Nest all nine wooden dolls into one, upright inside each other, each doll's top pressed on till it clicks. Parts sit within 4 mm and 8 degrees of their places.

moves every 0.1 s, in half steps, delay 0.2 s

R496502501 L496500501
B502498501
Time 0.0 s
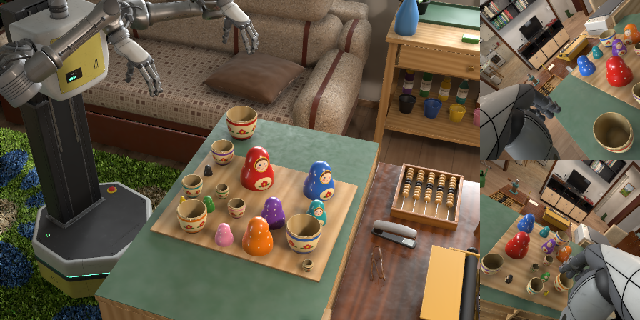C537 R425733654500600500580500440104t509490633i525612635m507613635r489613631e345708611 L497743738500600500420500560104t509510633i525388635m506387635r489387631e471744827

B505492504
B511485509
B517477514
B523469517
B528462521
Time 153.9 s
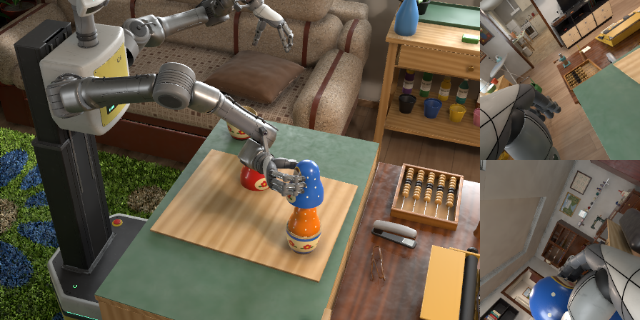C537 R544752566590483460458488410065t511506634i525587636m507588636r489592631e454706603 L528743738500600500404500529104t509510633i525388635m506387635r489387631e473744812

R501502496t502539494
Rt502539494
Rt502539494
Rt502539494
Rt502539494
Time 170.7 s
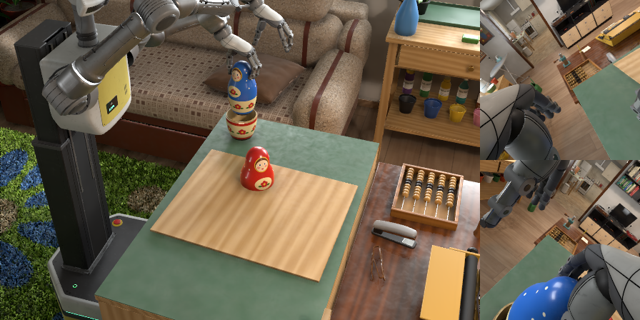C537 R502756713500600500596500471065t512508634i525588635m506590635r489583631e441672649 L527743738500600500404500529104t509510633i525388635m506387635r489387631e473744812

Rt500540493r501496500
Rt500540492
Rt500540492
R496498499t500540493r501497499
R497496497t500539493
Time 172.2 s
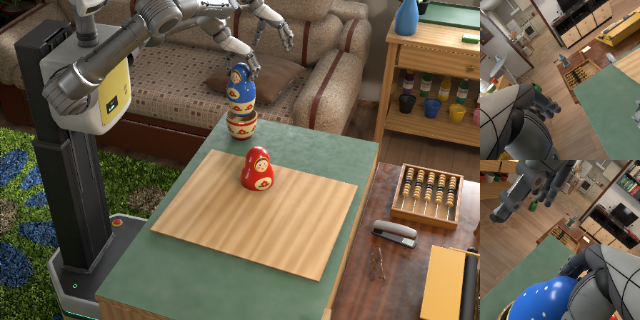C537 R502759714500600500596500471065t512508634i525588635m507590635r489583631e442673649 L528743738500600500404500529104t509510633i525388635m506387635r489387631e473744812

R498568499t499539493e529544502
R496556499t499539493
R494542498t499539493
R494530498t499539492e517526495
R496526499t499539492e519530490
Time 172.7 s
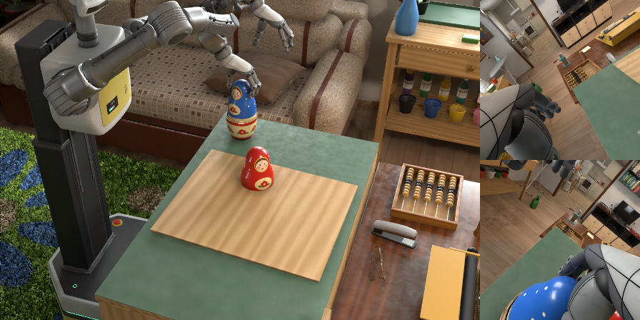C537 R502776713500600500596500471065t512508634i525588635m507590635r489583631e449683650 L528743738500600500404500529104t509510633i525388635m506387635r489387631e473744812

R498522499t499520498i499488499m500494499r500498500e515524493
R498514499t500500501i500499500m500499500r500499500
Rt500499500i500501500m500501500r500501500
R494502498
R496504499t500501500i500501500m500501500r500502500
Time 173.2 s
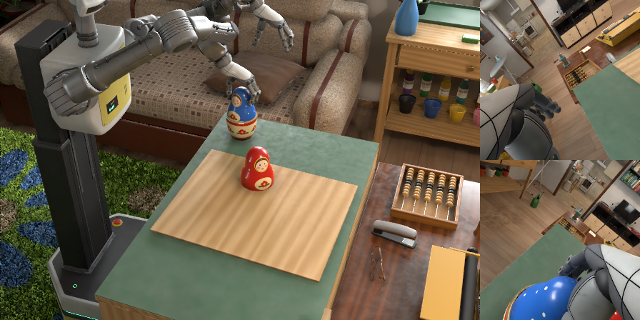C537 R502782713500600500596500471067t511506634i525588635m507590635r489583631e452689650 L528743738500600500404500529104t509510633i525388635m506387635r489387631e473744812

Ri500501500m500501500r500502500
Rt499496500i499505500m500505500r500506500
Rt499495500i499509500m500509500r500512500
Rt499494500i500511500m500511500r500515500
Rt500497500i500507500m500506500
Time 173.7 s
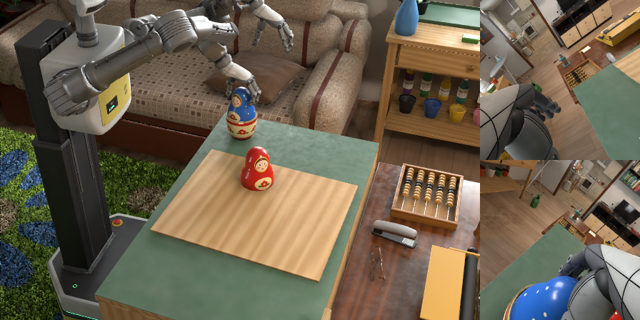C537 R502782713500600500596500471072t511504634i525591635m507593635r489587631e452689650 L528743738500600500404500529104t509510633i525388635m506387635r489387631e473744812

Rm500501500
R496486499t500501500
R496466499
R496448499t500501500
R497442497
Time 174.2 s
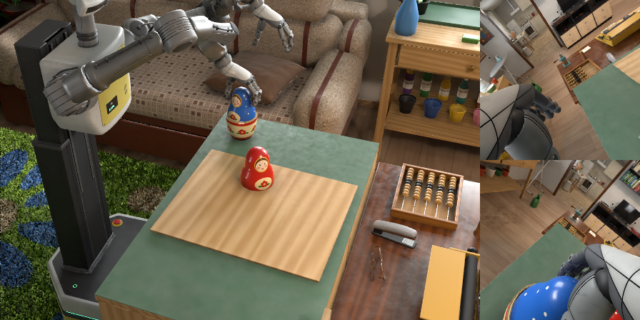C537 R502782713500600500596500471087t510499634i525602635m507602636r489602631e452688650 L528743738500600500404500529104t509510633i525388635m506387635r489387631e473744812

R498446495
R499458491r500501500
R504474472i500501500
R507492445502504501500
R512504419502506501500t500499500i500502500m500502500r500502500
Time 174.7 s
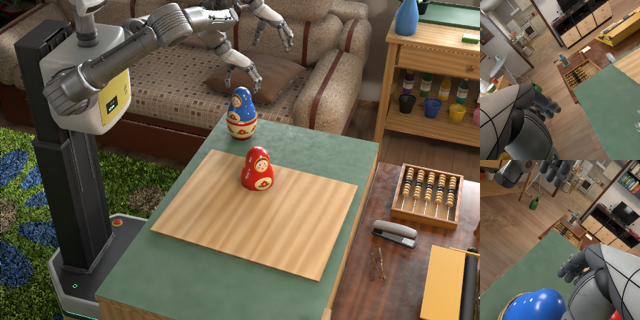C537 R502768713500600500596500471086t510500634i525602635m507602636r489602631e449682646 L527743738500600500404500529104t509510633i525388635m506387635r489387631e473744812

R515512399500508500500i500500499m500501500r500501500
R518516392498508499500t500498500i500502500m500502500r500502500e495498426
R518518392500508500500t500499500i500500501m499500500r499500500e492498427
R518518392500508500500t500498500i500503500m500503500r500502500
R518518390498508499500t500499500i500499500m500501500r500501500
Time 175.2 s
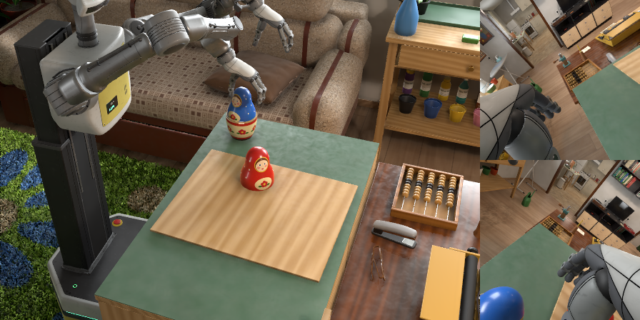C537 R506769692500600501594500466088t510499634i525603635m507603636r489604631e448681630 L528743738500600500404500529104t509510633i525388635m506387635r489387631e473744812

R516520389498508499500t500498500i500502500m500502500r500502500
R516520389500508500500r500502500
R517520393500508500500
R516522397500508500500
R513522411498506499500
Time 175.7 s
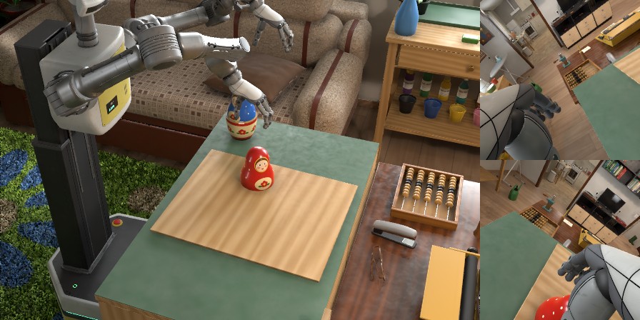C537 R511774664500600501592500460094t510496634i525606636m506606636r489606631e445682610 L528743738500600500404500529104t509510633i525388635m506387635r489387631e473744812

R509518433498504499500e489510466
R505512462e493504485
R500506483
hold
R498500499500502500500
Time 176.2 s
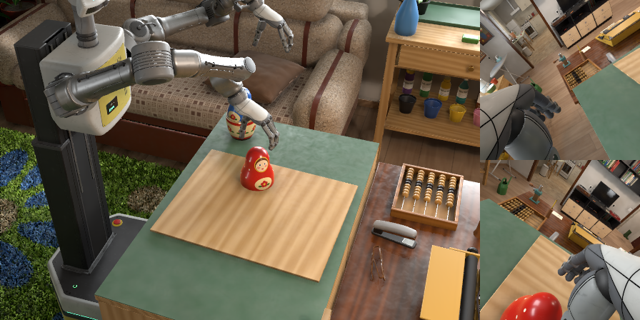C537 R515778644500600500590500456094t510496634i525606636m506606636r489607631e442686598 L528743738500600500404500529104t509510633i525388635m506387635r489387631e473744812

hold
hold
R496514499
R496532499
R498552499
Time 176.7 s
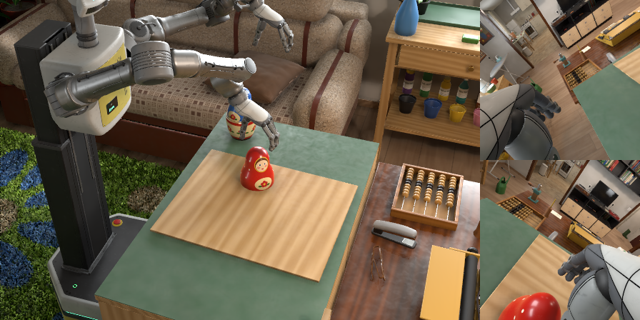C537 R515778644500600500589500455094t510496634i525606636m506606636r489607631e442686598 L528743738500600500404500529104t509510633i525388635m506387635r489387631e473744812

R498564499
R498566499
R496562499t500501500i500501500
R496546499501500498500t501504501i500497500m500497500r500496500
R496528499t501505500i500496500m500496500r500495500
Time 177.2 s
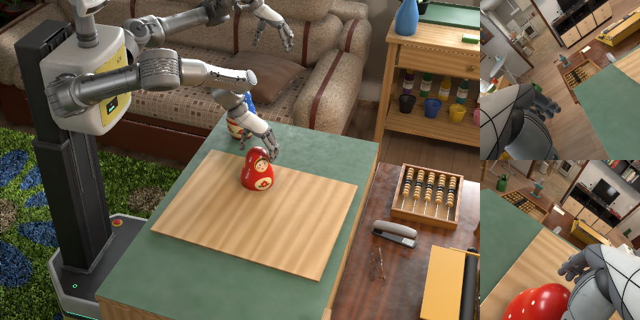C537 R515791644499600500589500455094t510496634i525606636m506606636r489607631e446692599 L528743738500600500404500529104t509510633i525388635m506387635r489387631e473744812

R498514499t501505500m500496500r500495500
R498510499i500497500m500496500r500495500
Rt500502500i500497500m500496500
R496504499t500502500i500497500
Rt500504500i500499500m500500499r500497500
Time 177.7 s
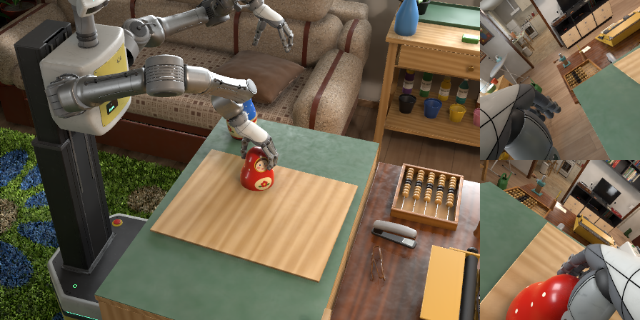C537 R515798644500600500589500455084t511502634i525602636m506601636r489601631e449697600 L528743738500600500404500529104t509510633i525388635m506387635r489387631e473744812

Rt501515500i500494500m500497499r500497500
Rt502529498i499486500m500492499r500497500
Rt502537495i499480500m500487499
Rt502535495m500486499
Rt502537494i498478499m500482499r500497500
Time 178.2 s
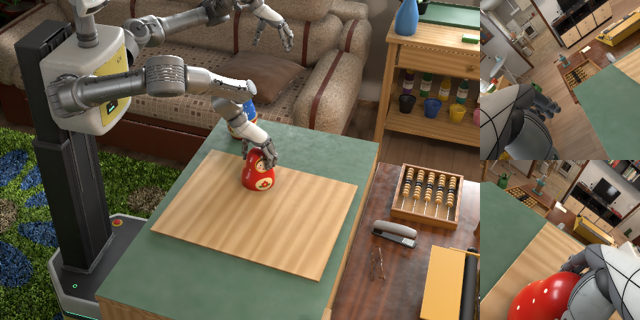C537 R515799644500600500589500455075t512508634i525597636m506600635r489596631e449697600 L528743738500600500404500529104t509510633i525388635m506387635r489387631e473744812

Rt502537493r500496500
Rt502537493r500494500
Rt502537493
Rt502538493
Rt502538493m500483498
Rt502538493
R499504497t502538493
Rt502538493
Rt501538493
Rt501538493
Rt501538493
R496498499t501538493
R496476499500496500500t501538493
R497448501500494500500t501538493r501495500
R495418507500490500500t501538493e470452489
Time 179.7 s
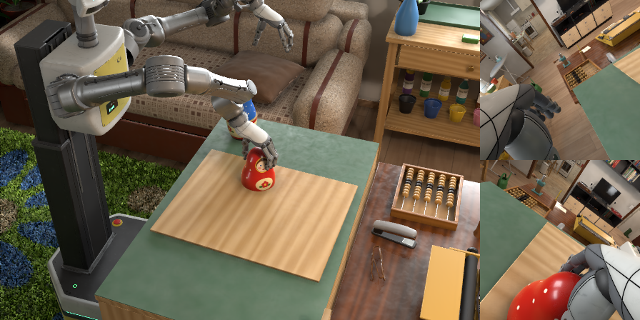C537 R515798644500600500589500455073t512508634i525596636m506599635r488594631e449697600 L528743738500600500404500529104t509510633i525388635m506387635r489387631e473744812

R492402516500486500500t501538493e465446490
R490396528500484500500t501538493e464448493
R488400538500482500500t501538493e468454499
R487406553500482500500t500538493
R486414563500484500500t500538493
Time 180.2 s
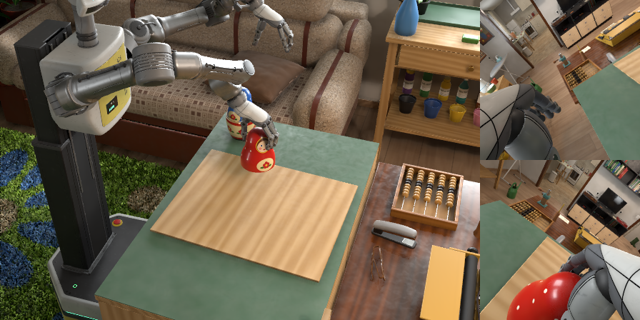C537 R514778647500600500593500464073t512508634i525596636m506599635r489594631e441685597 L527743738500600500404500529104t509510633i525388635m506387635r489387631e473744812

R481426576500484500500t500538493
R480438586502484501500t500538493
R477448594502484501500t500538493
R477460598500484500500t500538493
R476468602500482500500t500538493e511484565
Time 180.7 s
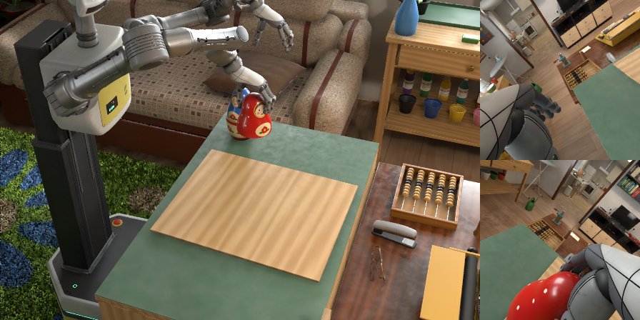C537 R511757665500600500598500479073t512508634i525596636m506599635r489594631e438676603 L528743738500600500404500529104t509510633i525388635m506387635r489387631e473744812

R475474604500484500500t500538493
R475476606502484501500t500538493
R475478604503484499500t500538493
R476484602501484498500t500538493
R477490594500484500500t500538493
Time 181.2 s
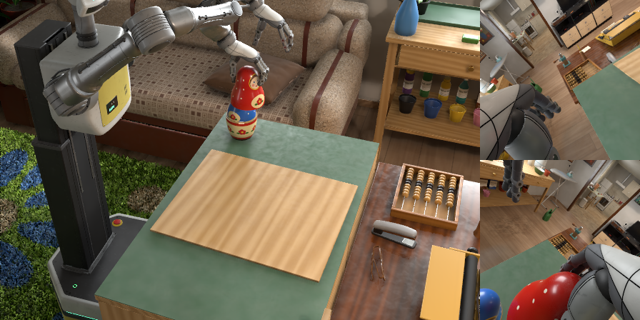C537 R505748692500600500600500493073t512508634i525596636m506599635r489594631e440672620 L528743738500600500404500529104t509510633i525388635m506387635r489387631e473744812

R483502572502488501500t499538493
R488510547503492499500t499538493
R493510521t499538493
Rt499538493
Rt499538493
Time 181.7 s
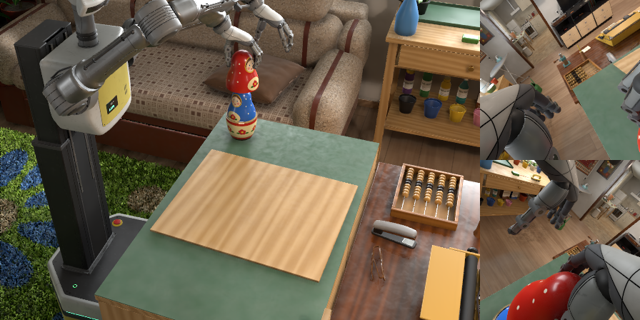C537 R501746713500600500600500505073t512508634i525596636m506599635r489594631e443673634 L528743738500600500404500529104t509510633i525388635m506387635r489387631e473744812

Rt499538493
R496506499t499538493m501483498
R494524498t499538493e502504505
R492544497t499538493e508510507
R492562497t499538493e514518509
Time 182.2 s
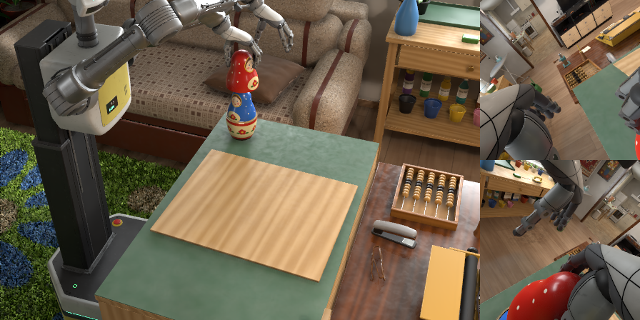C537 R501747714500600500600500505073t512508634i525596636m506599635r489594631e443674634 L528743738500600500404500529104t509510633i525388635m506387635r489387631e473744812

R497572497t499538493e519524511
R497578497t499538493e521528514
R496574499t499538493e521530514
R496564499500500500500t499538493e517526512
R496552499t499538493e515522512
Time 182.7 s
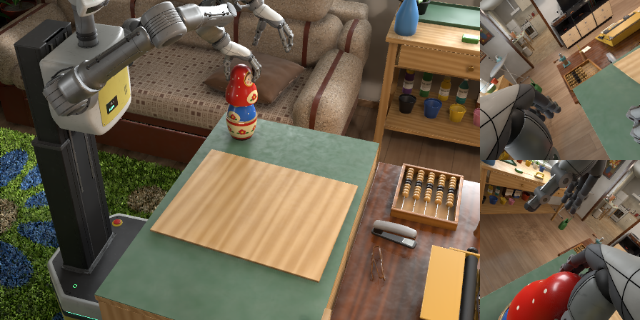C537 R500762714500600500600500505073t512508634i525596636m507599635r489594631e446678637 L528743738500600500404500529104t509510633i525388635m506387635r489387631e473744812

R496540499t499538493e512518508
R496534499t498538493e510516508
R496530499t498538493e508514507
R497526497t498538493e507512505
R497522497t498538493e505510504
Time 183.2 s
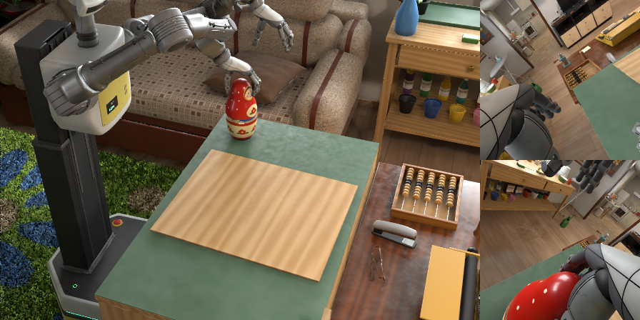C537 R500776714500600500600500505073t512508634i525596636m507599635r489594631e450683640 L528743738500600500404500529104t509510633i525388635m506387635r489387631e473744812

R496516499t498538493
R496520499t498538493
R496522499t498538493
R496524499t503539493m499486499r500495500
R496520499t503539493
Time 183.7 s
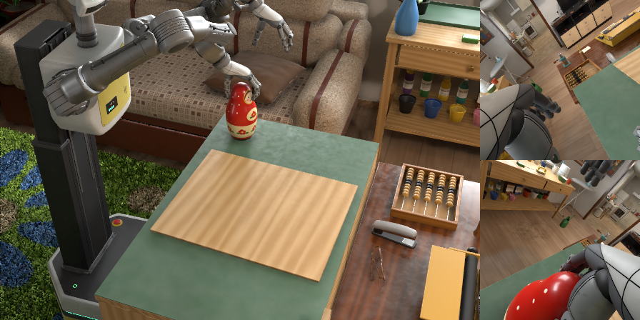C537 R500779714501600500600499505073t512508634i525596636m507599635r489593631e451685641 L527743738500600500404500529104t509510633i525388635m506387635r489387631e473744812

R496508499t503539493
R497494497t503539493
R496482499t503539493
R496472499t503539493
R494476498t503539493
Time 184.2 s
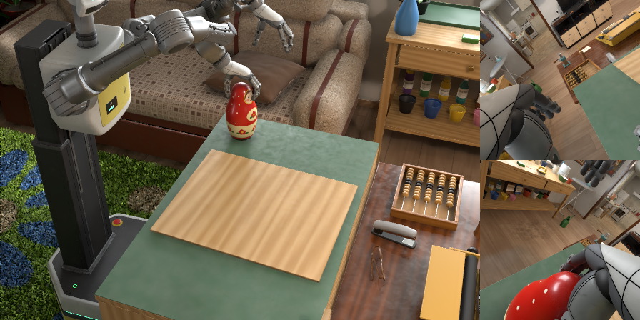C537 R500779714500600500600500506073t512508634i525596636m506599635r489593631e451685641 L528743738500600500404500529104t509510633i525388635m506387635r489387631e473744812

Rt503539493
R496494499t503539493
Rt503539493i499480499
Rt503539493
Rt503539493
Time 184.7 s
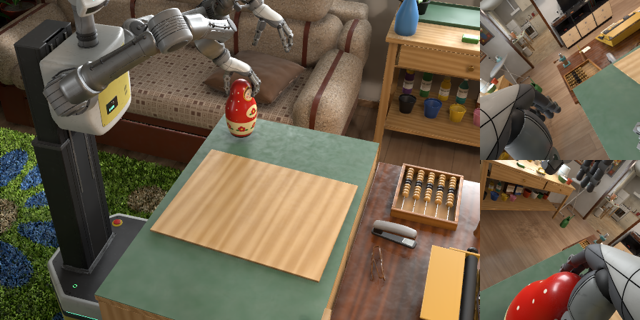C537 R500775714500600500600500505073t512508634i525596636m506599635r489593631e450683640 L527743738500600500404500529104t509510633i525388635m506387635r489387631e473744812

Rt503539493i498480499
R496502499t503539493
R498510499t503539493
R498516499t503539493
R497516497t503539493
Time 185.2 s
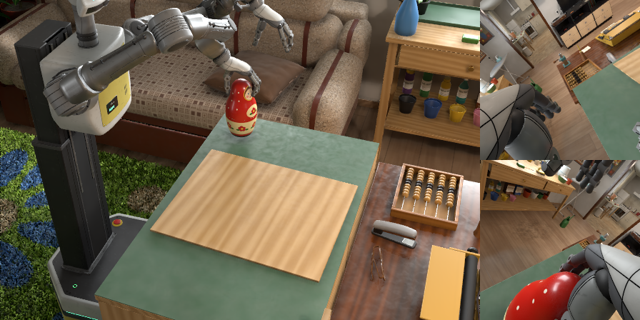C537 R500775714500600500600500505073t512508634i526596636m506599635r489593631e450683640 L528743738500600500404500529104t509510633i525388635m506387635r489387631e473744812

R497516497t501520499i499490500m500493500r500497500
R496510499t500501500i500499500m500499500r500499500
R496504499t500499500i500501500m500501500r500501500
R496504499
R496506499t500501500i500501500m500501500r500502500
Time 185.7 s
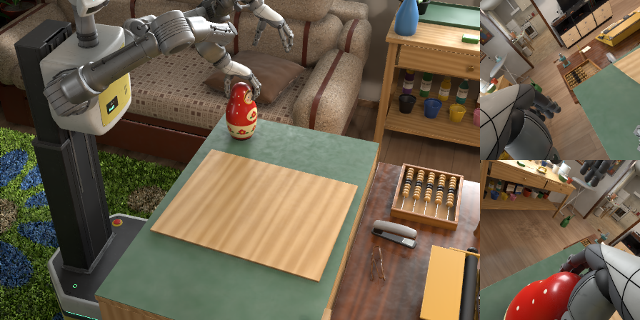C537 R500779714500600500600500505075t511507634i526596636m506599635r488593631e451685641 L528743738500600500404500529104t509510633i525388635m506387635r489387631e473744812

Rt500500499i500501500m500501500r500502500
Rt499496500i500505500m500505500r500505500
Rt498490500i499510500m500509500r500508500
Rt498489500i499510500m500509500r500510500
Rt499495500i499505500m500504500
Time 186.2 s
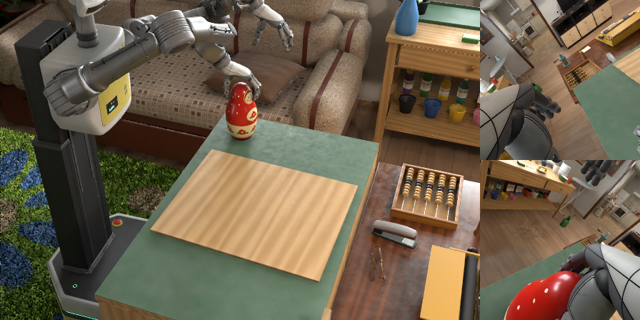C537 R500779714500600500600500505081t511504633i526599636m506602635r488597632e451685641 L528743738500600500404500529104t509510633i525388635m506387635r489387631e473744812

R496490499i500499500m500499500
R496470499t500502500
R496454499i500498499m500498500
R497446497m500498500
R499442497m500497500
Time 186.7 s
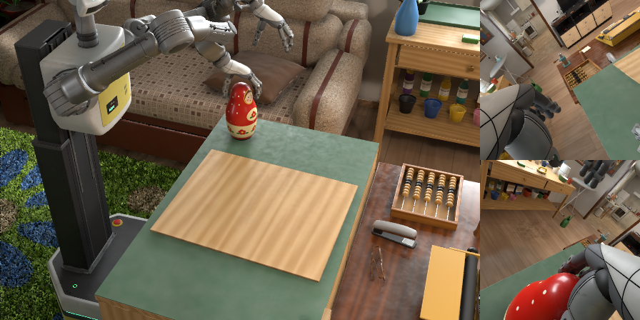C537 R500777714500600500600500506096t510495634i525607636m506609635r488607632e450684640 L528743738500600500404500529104t509510633i525388635m506387635r489387631e473744812

R496444499m500498500
R488448493t500498500i500501500m500501500r500501500e481472487
R473452486
R456448474t500498500i500502500m500502500r500502500
R441444464t500498500i500503500m500502500r500503500
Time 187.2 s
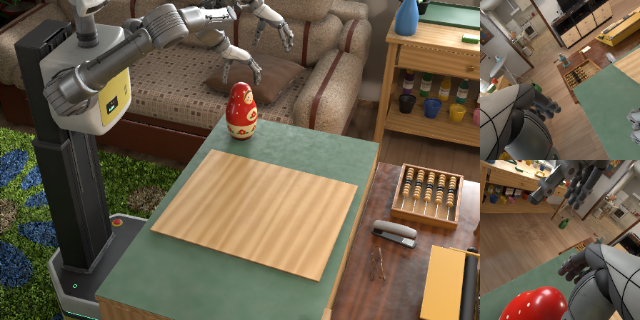C537 R500762714500600500600500505094t510496633i525606635m506606635r488607632e446678637 L528743738500600500404500529104t509510633i525388635m506387635r489387631e473744812

R432440459t500498500m500502500
R430442458t500498500i500502500m500502500r500502500
R437452462
R451468472m500501500
R468484482
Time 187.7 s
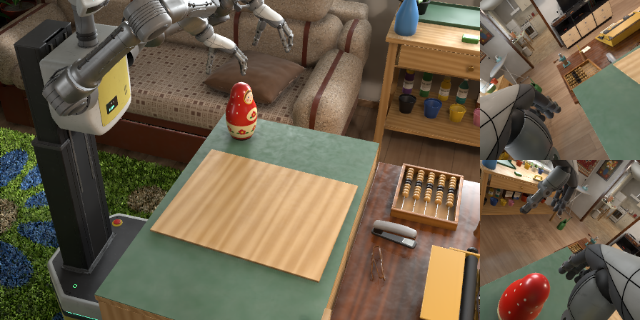C537 R486748705501600501600499505102t509492633i525610635m506610635r488610632e436666626 L527743738500600500404500529104t509510633i525388635m506387635r489387631e473744812

R484494490
hold
hold
hold
hold
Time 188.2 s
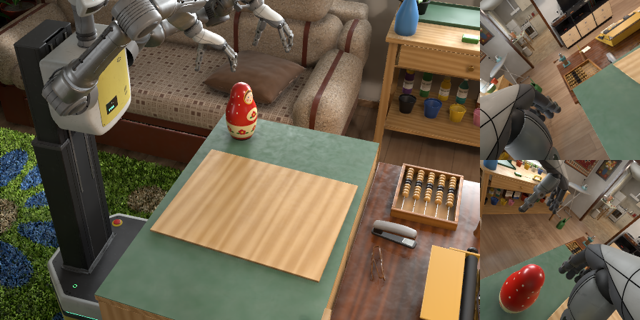C537 R479743701500600500600500505103t509492633i525611635m506610635r488611632e431663620 L528743738500600500404500529104t509510633i525388635m506387635r489387631e473744812

hold
hold
R498502499
hold
hold
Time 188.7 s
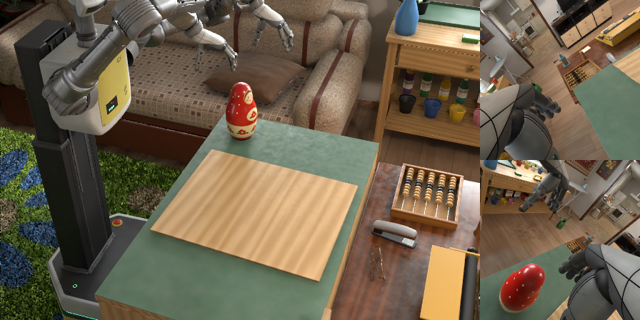C537 R479743701500600500600500505103t509492633i525611635m506610635r488611632e431663620 L528743738500600500404500529104t509510633i525388635m506387635r489387631e473744812

hold
hold
hold
hold
hold
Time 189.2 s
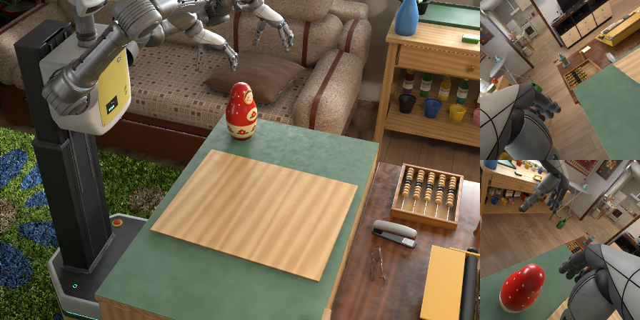C537 R479743701500600500600500505103t509492633i525611635m506610635r488611632e431663621 L528743738500600500404500529104t509510633i525388635m506387635r489387631e473744812

done
